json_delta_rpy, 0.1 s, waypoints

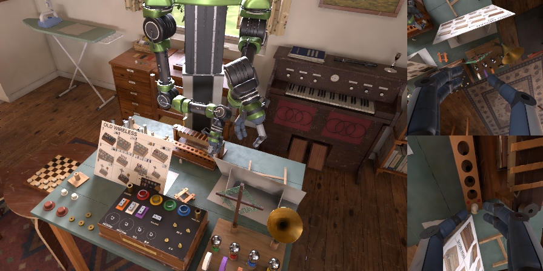R 333 52 121, -4 3 -100, -83 56 5, 27, tips 0 -23 145, 12 22 147, -12 21 147. L 699 124 532, 1 5 -100, 80 60 4, 44, tips 0 31 145, 12 -31 147, -12 -30 147. Base. Camera 1404 -78 1133, -77 5 -64, 4 100 3

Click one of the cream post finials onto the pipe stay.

{"right": {"position": {"x": -18.5, "y": 11.9, "z": 8.7}, "rotation": {"roll": -0.1, "pitch": -0.3, "yaw": -0.1}, "thumb": {"thumb_x": 0.0, "thumb_y": -0.1, "thumb_z": 0.0}, "index": {"index_x": 0.0, "index_y": -0.1, "index_z": 0.1}, "middle": {"middle_x": 0.0, "middle_y": -0.2, "middle_z": 0.0}}, "left": {"position": {"x": 0.2, "y": 0.6, "z": -0.1}, "rotation": {"roll": 0.0, "pitch": -0.3, "yaw": 0.0}, "thumb": {"thumb_x": 0.0, "thumb_y": -1.3, "thumb_z": 0.0}, "index": {"index_x": 0.0, "index_y": 1.3, "index_z": 0.3}, "middle": {"middle_x": 0.0, "middle_y": -1.0, "middle_z": -0.1}}, "base": {"forward": 0.2, "left": 0.2, "turn_left": 0.0}}
